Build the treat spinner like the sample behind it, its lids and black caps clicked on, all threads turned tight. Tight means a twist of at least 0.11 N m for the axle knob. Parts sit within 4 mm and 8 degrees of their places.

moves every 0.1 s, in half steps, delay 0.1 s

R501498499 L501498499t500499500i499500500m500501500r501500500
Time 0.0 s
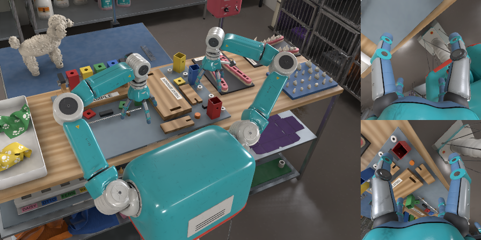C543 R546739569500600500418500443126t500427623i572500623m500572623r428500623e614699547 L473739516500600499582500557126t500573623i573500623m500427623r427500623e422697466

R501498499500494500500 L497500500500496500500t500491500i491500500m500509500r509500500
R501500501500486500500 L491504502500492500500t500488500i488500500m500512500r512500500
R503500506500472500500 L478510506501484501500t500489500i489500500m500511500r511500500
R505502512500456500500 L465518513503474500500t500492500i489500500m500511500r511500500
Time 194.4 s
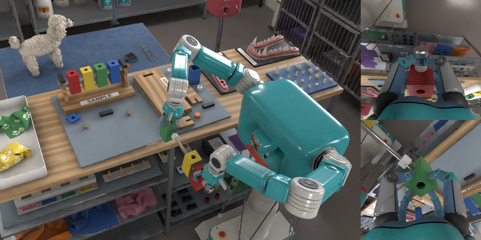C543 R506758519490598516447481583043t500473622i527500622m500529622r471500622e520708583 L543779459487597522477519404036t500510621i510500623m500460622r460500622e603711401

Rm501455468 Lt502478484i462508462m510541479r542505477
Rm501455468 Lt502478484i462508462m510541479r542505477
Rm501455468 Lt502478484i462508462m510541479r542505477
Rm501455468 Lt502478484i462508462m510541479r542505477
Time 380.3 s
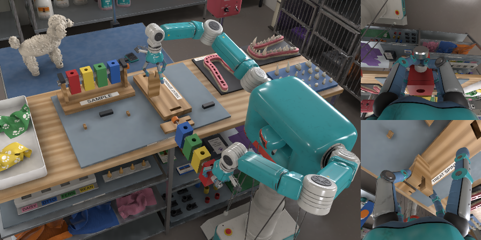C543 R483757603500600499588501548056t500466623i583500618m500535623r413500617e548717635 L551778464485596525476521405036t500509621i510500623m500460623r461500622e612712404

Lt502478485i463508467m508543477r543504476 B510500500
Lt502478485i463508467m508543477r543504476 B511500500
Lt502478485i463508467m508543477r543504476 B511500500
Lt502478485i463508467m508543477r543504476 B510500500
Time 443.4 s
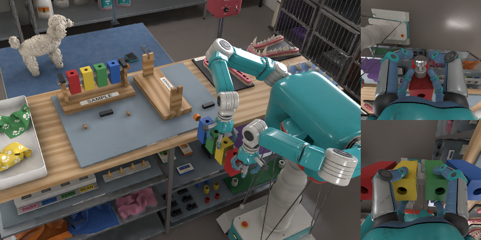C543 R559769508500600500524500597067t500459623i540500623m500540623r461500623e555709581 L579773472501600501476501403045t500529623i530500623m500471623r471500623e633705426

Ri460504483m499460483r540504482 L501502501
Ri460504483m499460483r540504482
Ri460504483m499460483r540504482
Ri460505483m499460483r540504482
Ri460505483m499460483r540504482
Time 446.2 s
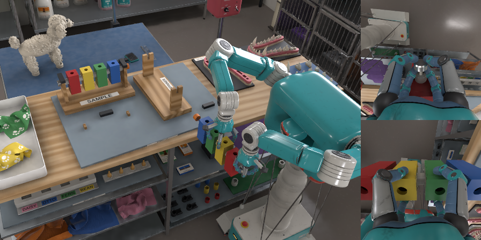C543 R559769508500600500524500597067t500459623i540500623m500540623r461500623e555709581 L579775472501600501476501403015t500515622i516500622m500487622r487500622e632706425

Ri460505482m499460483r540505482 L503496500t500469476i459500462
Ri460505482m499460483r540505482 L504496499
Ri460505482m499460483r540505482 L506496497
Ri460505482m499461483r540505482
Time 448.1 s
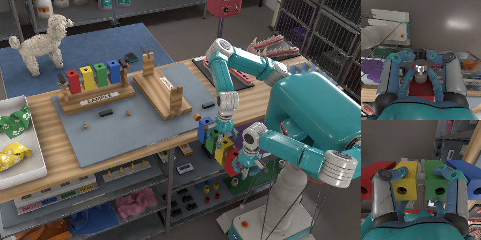C543 R559769508500600500524500597067t500459623i540500623m500540623r461500623e555709581 L580775472501600501476501403036t500525623i524500623m500475622r475500623e633706425

Ri460506483r540506482 Lm500500501
Ri460506483r540506482
Ri460506483r540506482
Ri460506483r540506482
Ri460506483r540506482 L501498501
Ri460506483r540506482 L500498506
Ri460506483r540506482
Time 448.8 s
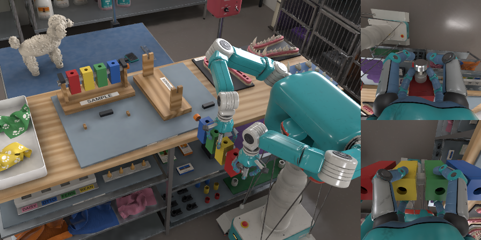C543 R559769508500600500524500597067t500459623i540500623m500540623r461500623e555709581 L580775472501600501476501403036t500524623i525500623m500475623r475500623e633706425

Ri460506483r540506482 L500496506
Ri460506483r540506482 L500496506
Ri460506483r540506482
Ri460506483m499460483r540506482
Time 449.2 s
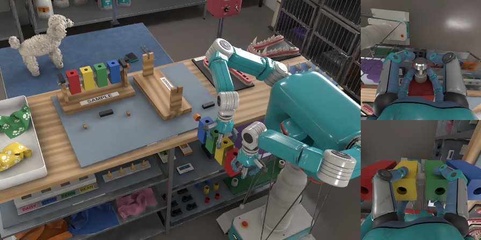C543 R559769508500600500524500597067t500459623i540500623m500540623r461500623e555709581 L579775473501600501476501403036t500524623i525500623m500475623r475500623e632706426

Ri460506483m499460483r540506482 L503494500
Ri460506483m499460483r540506482 L504488499
Ri460506483m499460483r540506482 L504478499r500500501
Ri460506483r540506482 L504468499
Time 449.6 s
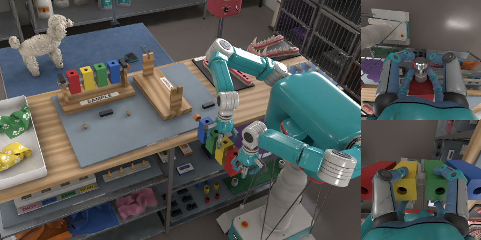C543 R559769508500600500524500597067t500459623i540500623m500540623r461500623e555709581 L579773472501600501476501403036t500524623i525500623m500475623r475500623e633705426

Rt500524493i460506483r540506482 L503458500
Ri460506483r540506482 L503460500
Ri460506483r540506482 L503470500
Ri460506483r540506482 L503482500
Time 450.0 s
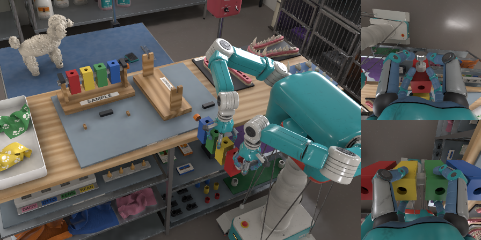C543 R559769508500600500524500597068t500459623i540500623m500540623r461500623e555709581 L579766472501600501476501403036t500524623i525500623m500475623r475500624e634703426

Ri460506483r540506482
Ri460506483r540506482
Ri460506483r540506482
Ri460506483r540506482
R503490500i460506483r540506482 L501494501
R503480500i460506483r540506482e497496503 L501484501e501490499
R503466503i460506483r540506482e494490503 L504470502e500478497
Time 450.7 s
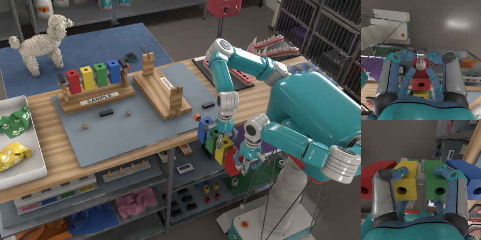C543 R559768508500600500524500597068t500459623i540500623m500540623r461500623e555709581 L579764472501600501476501403036t500524623i525500623m500475623r475500624e635701426

R503454503i460506483r540506482e494478503 L504456502e502470496
R504442502i460506483r540506482e499470501 L504448502e500466497
R503436500i460506483r540506482e500468500 L501444501e501464499
R501446501i460506483r540506482e499470501 L501452501e500466497
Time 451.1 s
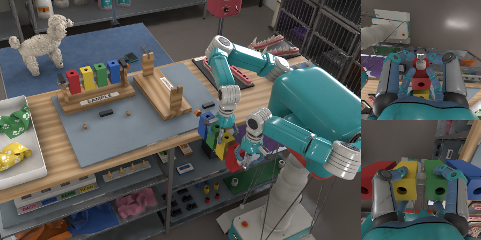C543 R559758508500600500524500597068t500459623i540500623m500540623r461500623e554703581 L580755472501600501476501403036t500524623i525500623m500475623r475500624e635694426

R501452501i460506483r540506482e499468501 L501456501e500466497
R501450501i460506483r540506482e500466500 L503454500e500464497
R503452500i460506483r540506482e500466500 L503456500e500464497
R503454500i460506483r540506482e499468499 L503458500e499464499
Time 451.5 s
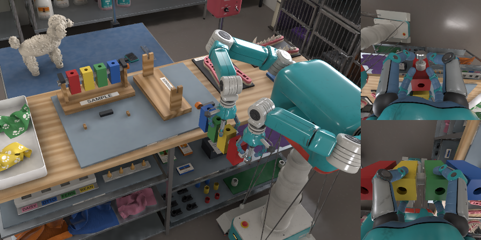C543 R559748508500600500524500597068t500459623i540500623m500540623r461500623e554696581 L579745472501600501476501403036t500524623i525500623m500475623r475500624e635686425

R503452500i460506483r540506482e499466499 L501456501e499464499
R501452501i460506483r540506482e499466501 L501454501e499466499
R504454502i460506482m499461483r540506481e497472500 L504458502e499468496
R504464502i460507482m499461483r540506481e496476498 L503468503e497472494
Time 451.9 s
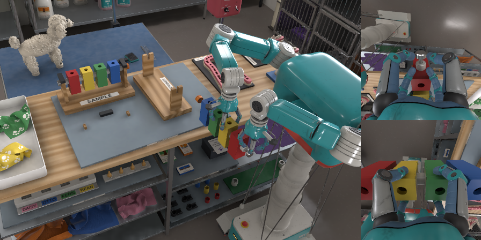C543 R558740508500600500524500597068t500459623i540500623m500540623r461500623e553690581 L579737472501600501476501403036t500524623i525500623m500475623r475500624e634680425

R503478500i460507483r540506482e494490500 L501480501e496486496
Ri460507482m499460483r540506481
Ri460507482m499460483r540506481
Ri460507482r540506481
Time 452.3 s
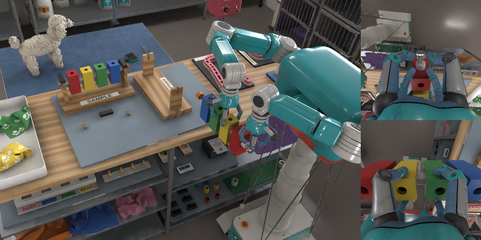C543 R559737508500600500524500597068t500459623i540500623m500540623r461500622e552688581 L579733472501600501476501403036t500524623i525500623m500475623r475500624e634677425

Ri460507482r540506481 L504494502
Ri460507482r540506481
Ri460507482r540506481
R501492501i460507482r540507481
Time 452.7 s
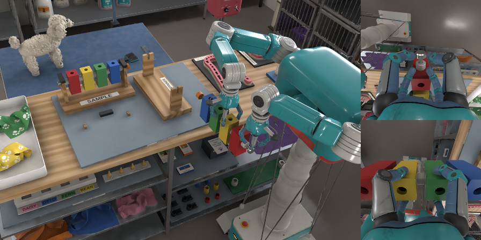C543 R559736508500600500524500597068t500459623i540500623m500540623r461500622e552688581 L579733472501600501476501403036t500524623i525500623m500475623r475500624e634677425

R501492507i460507482r540507481 L503492500
R499490517i460507482r540507481 L504486502
R493488534i460507482r540507481 L506478500
R486486553i460507482r540507481 L507470496
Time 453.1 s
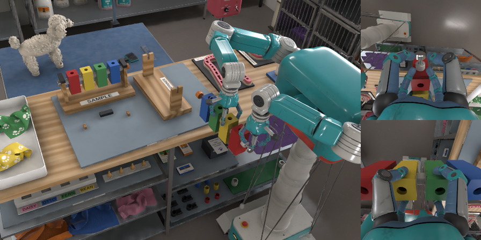C543 R558736511500600500524500597068t500459623i540500623m500540623r461500622e552688584 L580731472501600501476501403036t500524623i525500623m500475623r475500624e634676425

R480484573i460507482r540507481 L512464486
R475480585i460507482r540507481 L518466475
R473480592i460507482r540507481 L524472467
R473480595i460507482r540507481 L526480463
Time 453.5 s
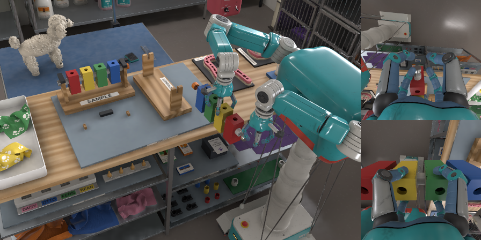C543 R552734527500600500524500597068t500459623i540500623m500540623r461500622e552688602 L582725468501600501476501403036t500524623i525500623m500475623r475500624e639673421

R473480595i460507482r540507481 L523488469
R473480595500502500500i460507482r540507481 L517492480
R471480593i460507482r540507481 L509494489
R473482592i460507482r540507481
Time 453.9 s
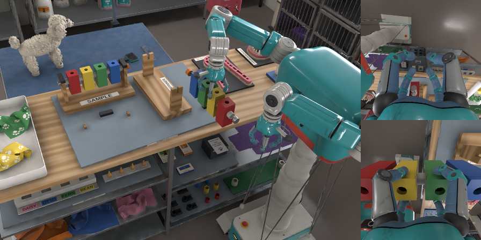C543 R546731547500600499525501597068t500459623i540500623m500540623r461500622e556688621 L586723462501600501476501403036t500524623i525500623m500475623r475500624e643673418

R472484591i460507482r540507481
R466484588i460507482r540507481e536498567
R463486585i460507482r540507481e537496558
R461490582i460507482r540507481e533500548
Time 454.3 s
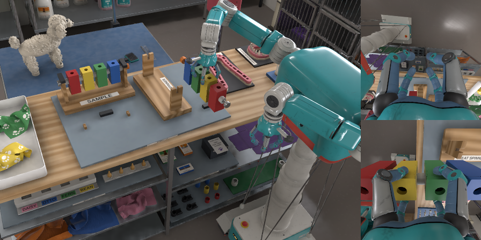C543 R538729567500600499525501597068t500459623i540500623m500540623r461500622e564688636 L586723461501600501476501403036t500524623i525500623m500475623r475500624e643673418

R457492577i460507482r540507481e529502541
R454492577i460507482r540507481
R453494573i460507482r540507481
R450498570i460507482r540507481
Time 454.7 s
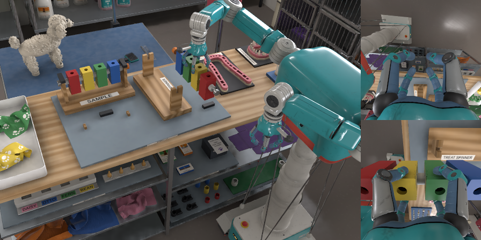C543 R528729584500600500525500597068t500459623i540500623m500540623r461500622e569689644 L586723462501600501476501403036t500524623i525500623m500475623r475500624e643673418

R446500565499500501500i460507482r540507481
R445500564i460507482r540507481
R443500562i460507482r540507481
R443502562i460507482r540507481
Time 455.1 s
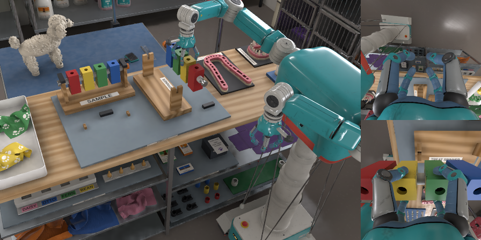C543 R517730597500600499525501597068t500459623i540500623m500540623r461500622e570690645 L586723462501600501476501403036t500524623i525500623m500475623r475500624e643673418

R443502562t500523493i460507482r540507481
R443502562501502501500i460507482r540507481
R445504561i460507482r540507481
R449508557i460507483r539507482
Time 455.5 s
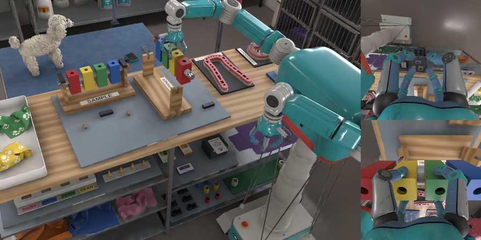C543 R503732611500600499525501597068t500459623i540500623m500540623r461500622e568692643 L586723462501600501476501403036t500524623i525500623m500475623r475500624e643673418

R457518550499500501500i460507483r539507482
R469532537i460507483r539507482
R480544523i460507482r539507481
R494554511i460507482r539507481
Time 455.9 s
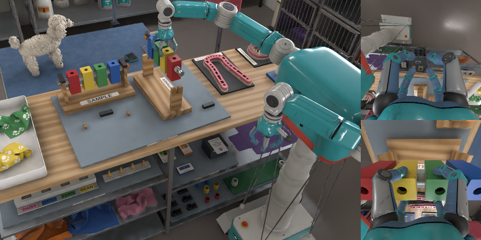C543 R493738621499600499525502597068t500459623i540500623m500540623r461500622e564696639 L586723462501600501476501403036t500524623i525500623m500475623r475500624e643673418

R500554503i460507482r539507481
R503544500i460507482r539507482e503508506
R504528499i460507482r539507482
R504514499i460507482r539507482
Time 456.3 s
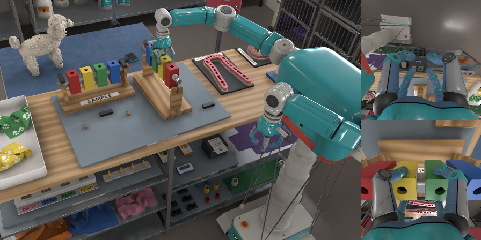C543 R492752623499600499525501597068t500458623i540500623m500540623r461500622e564700640 L586723462501600501476501403036t500524623i525500623m500475623r475500624e643673418

R504504502i460507482r539507482
Ri460507482r539507482
Ri460507482r539507482
Ri460507482r539507482
